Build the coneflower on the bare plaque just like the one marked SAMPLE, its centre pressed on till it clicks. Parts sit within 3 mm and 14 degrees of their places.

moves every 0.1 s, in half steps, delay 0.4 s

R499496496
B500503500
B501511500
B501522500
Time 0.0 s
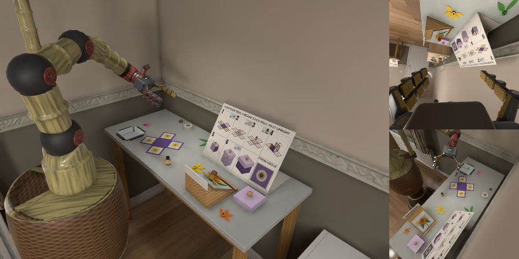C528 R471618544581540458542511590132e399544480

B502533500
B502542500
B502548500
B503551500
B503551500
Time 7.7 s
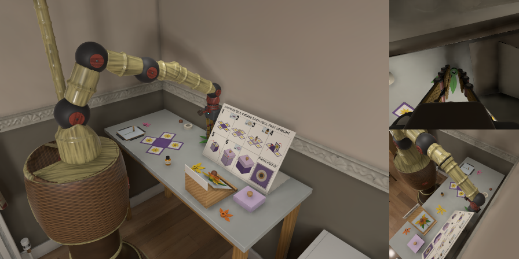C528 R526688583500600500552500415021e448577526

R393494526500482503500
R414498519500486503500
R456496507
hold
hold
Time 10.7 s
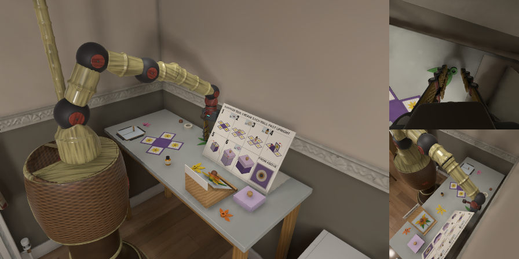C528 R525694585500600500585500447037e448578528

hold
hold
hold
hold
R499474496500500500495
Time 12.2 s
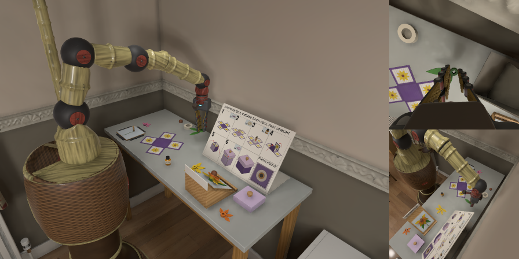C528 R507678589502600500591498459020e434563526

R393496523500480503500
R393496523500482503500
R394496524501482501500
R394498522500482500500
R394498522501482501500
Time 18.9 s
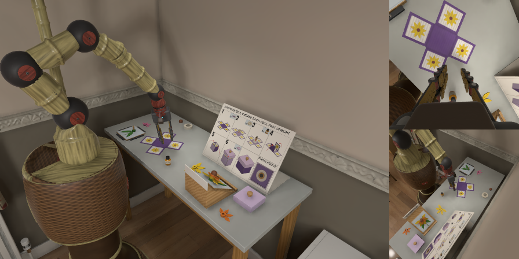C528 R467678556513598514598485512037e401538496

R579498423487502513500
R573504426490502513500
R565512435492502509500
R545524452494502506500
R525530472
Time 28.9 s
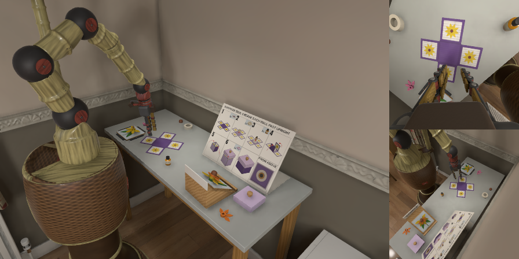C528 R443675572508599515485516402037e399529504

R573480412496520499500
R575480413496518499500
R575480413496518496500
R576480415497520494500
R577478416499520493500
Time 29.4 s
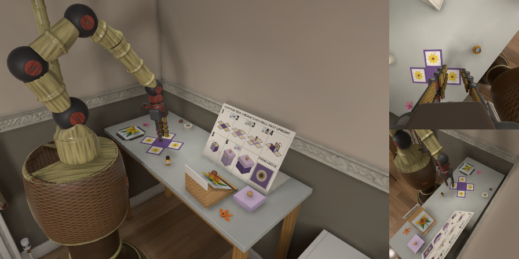C528 R464670548509599510467513407037e402525495

R579480418499520493500
R580480419500520492500
R582478421500520489500
R582478421500520489500
R582478421500520489500
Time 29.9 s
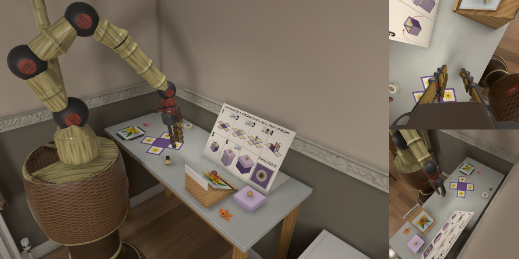C528 R484666526514599508452514414037e406524490

R580482419499520490500
R579486415499520490500
R575492411499520490500
R569498408499518490500
R563504405497518492500
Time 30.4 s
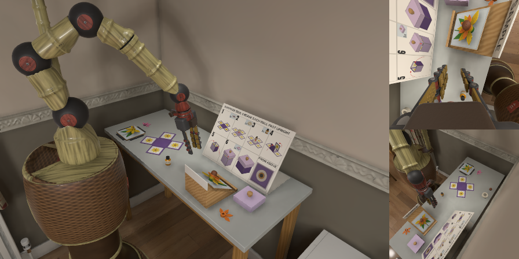C528 R505661505523597506438520424037e412524485

R555514399497520497500
R546522397497520503500
R535530397497520511500
R527536397499520521500
R521542397502520527500
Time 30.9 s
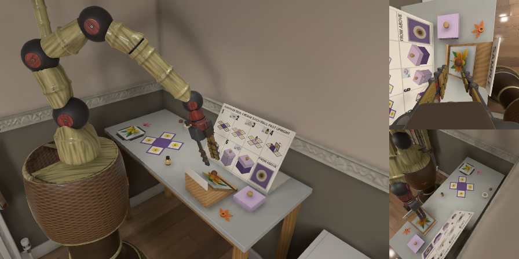C528 R520661484529596502429523434037e420526481

R517550401502520530500
R512556411502518527500
R510558428501516521500
R505552452500514511500
R503544475499510504500
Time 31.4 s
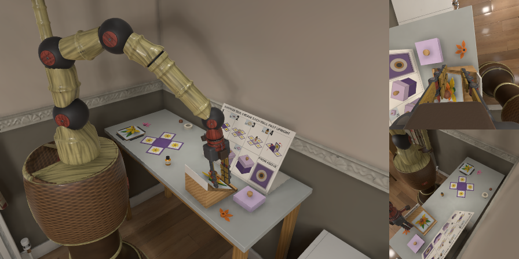C528 R529673455510599499414509449037e442537469

R497524492
hold
hold
hold
hold
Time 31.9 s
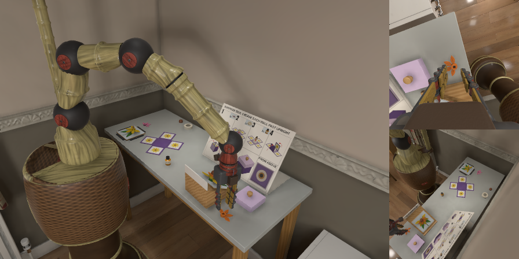C528 R530686443499600500409499458037e454548462

hold
R499498504
R500496506
R499496504
hold
hold
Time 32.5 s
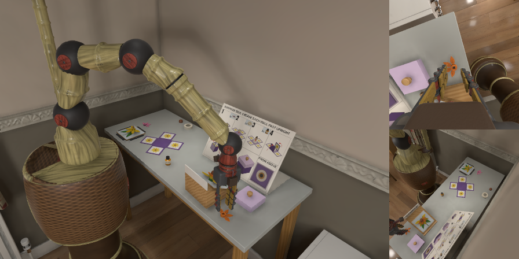C528 R531686443499600500409499458037e453548462

R497508500500502500500
R499522499
R497530497500502500500
R497530500
R496524501
R496516501500500497479
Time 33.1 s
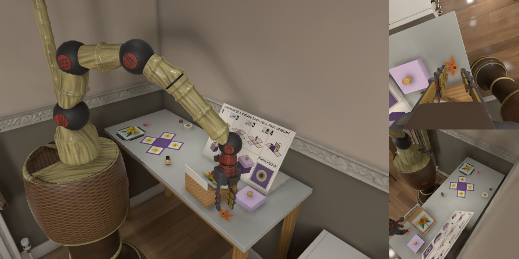C528 R531686443500600500409500459037e454548462

R497506500
R497502500
R499500501500500500500
hold
hold
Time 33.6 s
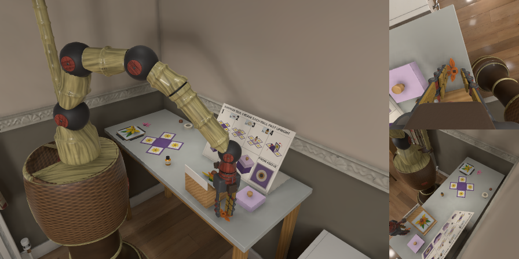C528 R531694443500600500409500459037e456552461

hold
hold
R497496500500500500495
hold
hold
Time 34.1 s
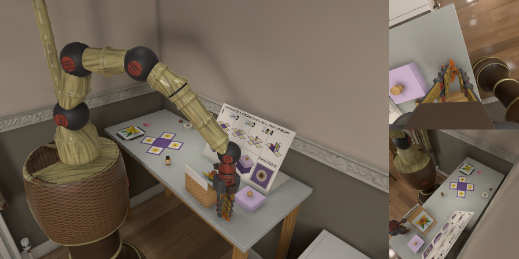C528 R531695443500600500409500459020e457553461

hold
hold
hold
R496494501
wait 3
R499474501
R497448503500496500500
R497418508500482500500
R492406517500466500500
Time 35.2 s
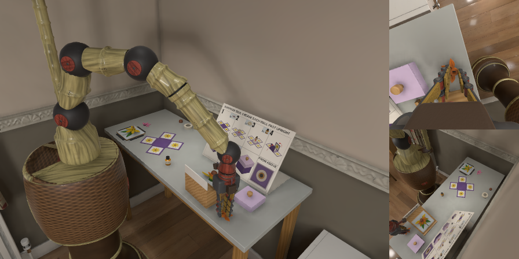C528 R530695443500600500409500459020e457553461

R487400535500454500500
R479408558501450501500
R473426581500450503500
R469448596500452503500
R464472605501450501500
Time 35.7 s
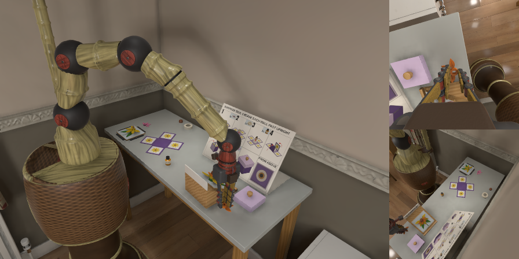C528 R530678445501600500416501445020e448541465

R458486608501450501500
R451494606501450501500
R447496605501450501500
R440500601501450501500
R435502596501450501500
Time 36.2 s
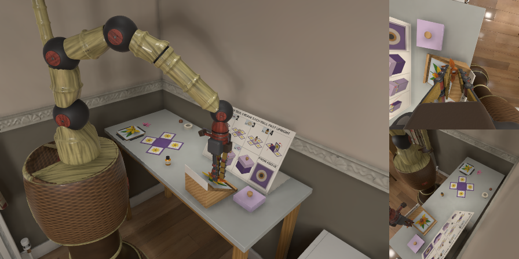C528 R523664467501600500448500414020e438531476

R430504594504450501500
R428506592504450501500
R424508588501450501500
R424510585501450501500
R423510584503450503500
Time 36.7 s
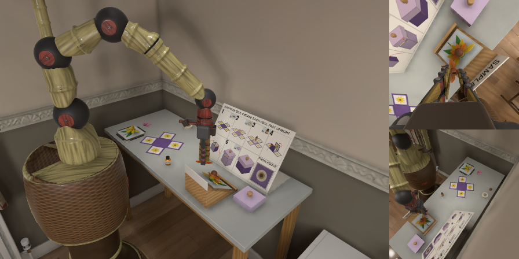C528 R510664491500600499486499401020e430527484

R423510584503450503500
R423510584501450501500
R420510584501450501500
R421510585503450503500
R423508584503450503500
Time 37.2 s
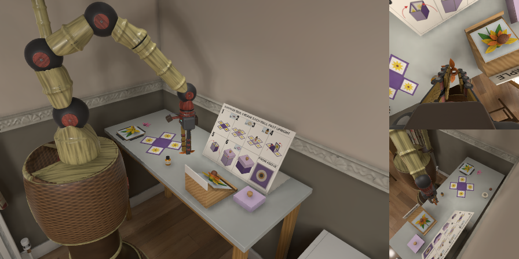C528 R489667517500600499534499406020e418523493

R424508585503450503500
R424508585504450501500
R425508587503450503500
R424508585501450501500
R425508587501450501500
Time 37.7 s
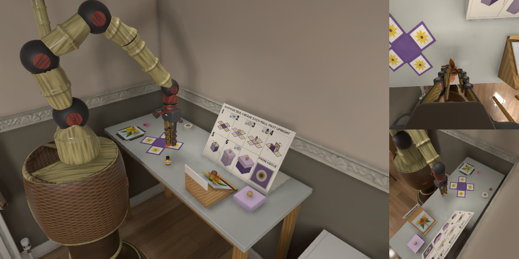C528 R470669539500600499571499430020e411523500

R425508587503450503500
R427506588503450503500
R425508587503450503500
R425506587503450503500
R424508585501450501500
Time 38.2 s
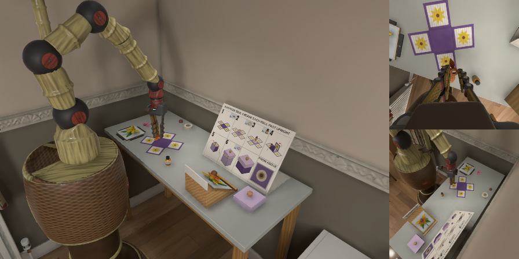C528 R451672562501600499595499467020e407524510

R425506587501450501500
R425508587503450503500
R425506587503450503500
R425508584501450501500
R430510582501452501500
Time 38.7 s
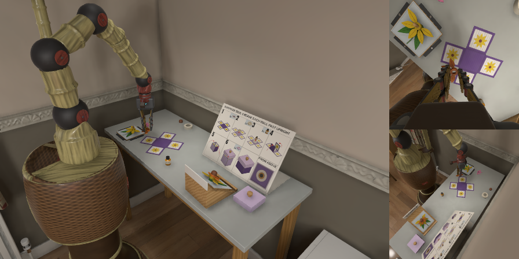C528 R432674585501600499599499511020e401528523

R435514574503456503500
R451518555503466503500
R466518537503476500500
R482512518503486500500
hold
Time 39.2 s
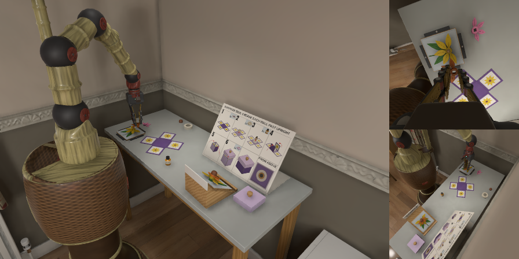C528 R415677606501600499587500549020e397533535

hold
hold
hold
hold
R499498496
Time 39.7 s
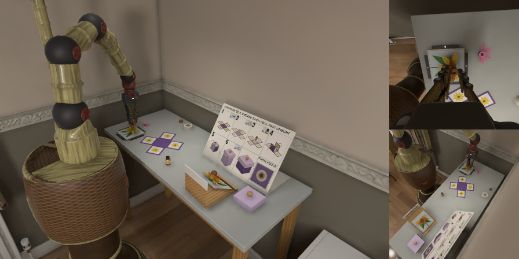C528 R408681615500600500576500564020e394537541

hold
Re500526492
Re499526493
hold
hold
